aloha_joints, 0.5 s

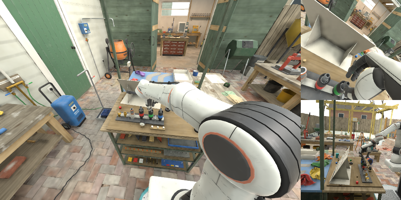R joints -32 4 111 -54 49 57, 588 228 176, 3 -1 -100, 98 -22 3, 29, tips 21 42 177, 34 91 178, 9 92 178, -14 60 80, -31 59 73. Torso joints 455. Base. Head 6 40. Camera 26 167 712, 76 9 -64, 11 -99 0
[-0.554, 0.076, 1.940, -0.940, 0.864, 0.990, 0.21, 0.021, 0.042, 0.177, 0.034, 0.091, 0.178, 0.009, 0.092, 0.178, -0.014, 0.060, 0.080, -0.031, 0.059, 0.073, 0.455, 0.000, 0.000, 0.000, 0.113, 0.692]

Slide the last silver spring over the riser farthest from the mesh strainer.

[-0.406, 0.079, 1.869, -0.797, 0.812, 0.739, 0.27, 0.021, 0.037, 0.177, 0.034, 0.095, 0.178, 0.009, 0.096, 0.178, -0.014, 0.058, 0.091, -0.030, 0.056, 0.083, 0.455, 0.000, 0.000, 0.000, 0.112, 0.692]
